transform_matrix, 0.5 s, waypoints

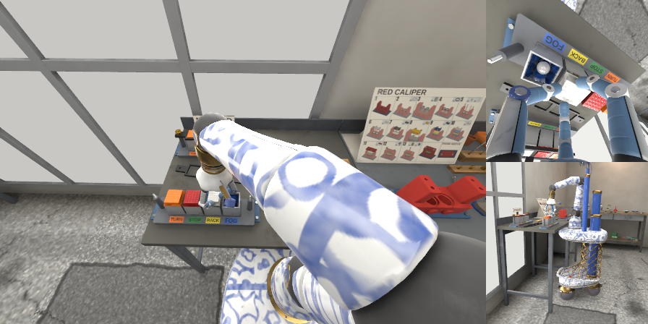R 275 236 975, 2 11 -99, 1 99 11, 34, tips 0 -18 142, 26 9 144, -28 10 145. Base. Head 0 50. Camera 17 151 1440, 64 0 -77, 0 -100 0
matrix: -1.000 0.010 0.021 0.275 0.013 0.994 0.109 0.236 -0.020 0.109 -0.994 0.975; gripper: 0.034; thumb: 0.000 -0.018 0.142; index: 0.026 0.009 0.144; middle: -0.028 0.010 0.145
base: 0.000 0.000 0.000
head: 0.002 0.874

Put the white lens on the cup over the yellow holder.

matrix: -0.999 0.021 0.025 0.275 0.024 0.993 0.111 0.237 -0.023 0.112 -0.993 0.971; gripper: 0.019; index: 0.012 0.007 0.140; middle: -0.013 0.007 0.140
